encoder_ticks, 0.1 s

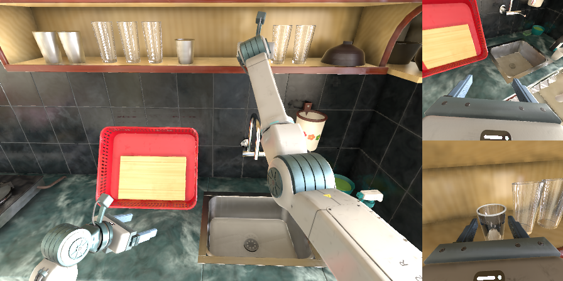R joints 83 -12 42 146 44 26, 980 -130 870, 98 -18 -7, -18 -98 0, 68. L joints 7 18 125 37 -76 167, 573 227 434, 71 -40 -57, -50 -87 0, 92. Torso joints 940. Head 2 29. Camera 147 4 960, 87 3 -49, 3 -100 0
2995,1909,2525,3715,2548,2338,68,2129,2258,3469,2475,1182,3948,92,940,2069,2377

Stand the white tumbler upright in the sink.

2938,1892,2665,3728,2622,2283,68,2129,2258,3470,2475,1182,3949,92,940,2069,2378
